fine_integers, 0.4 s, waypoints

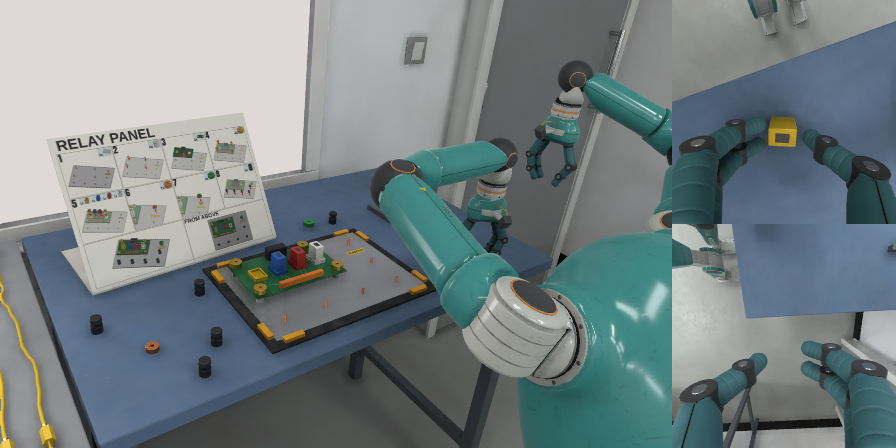R 445 -359 177, 0 1 -100, 100 -1 0, 34, tips 0 -26 146, 12 25 146, -12 25 147. L 428 -128 37, 0 0 -100, 37 93 0, 36, tips 0 27 145, 12 -26 146, -12 -26 146. Base. Camera -206 775 623, 70 -55 -46, -58 -81 8
44527,-35946,17730,-22311,-22041,-121,3359,0,-2565,14565,1151,2533,14630,-1151,2474,14656,42798,-12781,3707,5950,30807,25,3626,0,2744,14550,1151,-2600,14608,-1152,-2585,14622,0,0,0

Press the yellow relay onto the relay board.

44528,-35944,17698,-22308,-22040,-113,3333,0,-2506,14487,1151,2543,14624,-1152,2421,14579,42798,-12814,3325,5941,30809,7,2160,0,1644,14550,1151,-1600,14608,-1151,-1585,14622,21,4,2
